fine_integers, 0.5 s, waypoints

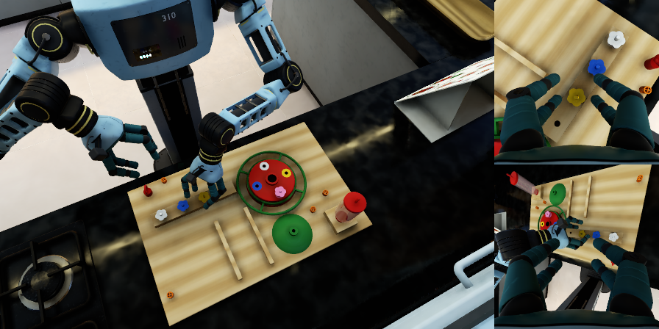R 415 -146 273, 36 47 -81, 13 -88 -45, 46, tips 19 -31 131, 19 31 131, -19 31 131, -19 -31 131. L 467 -55 71, 29 -42 -86, -82 -57 0, 47, tips 19 32 131, 19 -31 131, -19 -31 131, -19 31 131. Base. Camera 805 -77 880, -41 20 -89, 42 91 1
41542,-14648,27252,-25984,-578,-5299,4618,1858,-3135,13109,1857,3103,13086,-1857,3136,13132,-1857,-3106,13087,46693,-5515,7053,24928,-13144,6816,4659,1857,3151,13135,1857,-3128,13078,-1857,-3133,13070,-1857,3085,13082,0,0,0

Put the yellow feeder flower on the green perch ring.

41509,-14629,27284,-25978,-578,-5300,4659,1858,-3155,13112,1857,3136,13091,-1857,3169,13136,-1857,-3139,13091,46618,-5743,6706,24889,-13137,6829,4690,1857,3202,13069,1857,-3165,13082,-1857,-3154,13059,-1857,3119,13087,-7,1,1
